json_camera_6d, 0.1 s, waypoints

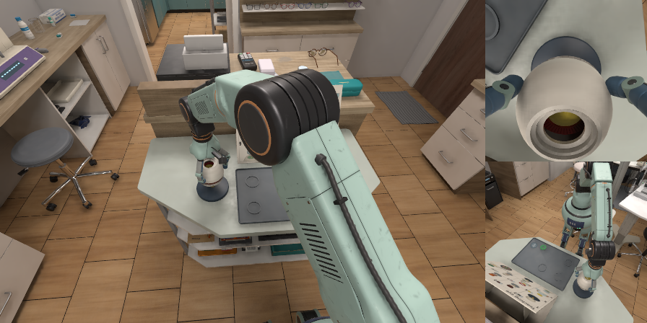R -116 23 764, 1 65 76, -98 17 -13, 88, tips 0 -54 146, 44 25 147, -45 26 147. Base. Camera 718, 0 -65 -76
{"arm": {"position": [-0.116, 0.023, 0.764], "rotation": [0.214, 0.739, -0.639, -0.977, 0.167, -0.134], "gripper": 0.088, "thumb": [0.000, -0.054, 0.146], "index": [0.044, 0.025, 0.147], "middle": [-0.045, 0.026, 0.147]}, "base": [0.000, 0.000, 0.000]}

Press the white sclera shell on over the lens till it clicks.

{"arm": {"position": [-0.116, 0.029, 0.770], "rotation": [0.216, 0.739, -0.638, -0.976, 0.171, -0.133], "gripper": 0.074, "thumb": [0.000, -0.044, 0.146], "index": [0.029, 0.017, 0.145], "middle": [-0.031, 0.018, 0.145]}, "base": [0.000, 0.000, 0.000]}
